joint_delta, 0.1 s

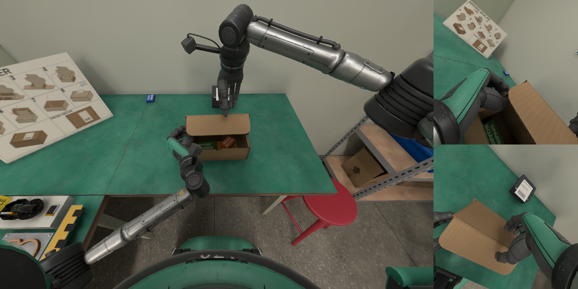R joints 93 24 -80 88 75 -92 59, 511 -24 1007, -38 -2 -92, 92 5 -38, 60, tips 15 9 125, 21 84 125, 4 84 125, -13 85 122, -28 87 109. L joints 13 25 -53 117 -63 -84 159, 488 109 932, 96 -20 -18, -22 -97 -9, 0, tips 16 -37 125, 21 -52 125, 4 -52 125, -12 -53 121, -28 -55 109. Torso joints 263. Base. Head 0 46. Camera 124 0 1309, 62 0 -79, 0 -100 0

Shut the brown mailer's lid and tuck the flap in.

R490498496514488510523501t500500500i500501500m500500500r500500499l500500500 L501499500498502501499503t500502500i500498500m500498500r500498500l500498500 B500500500
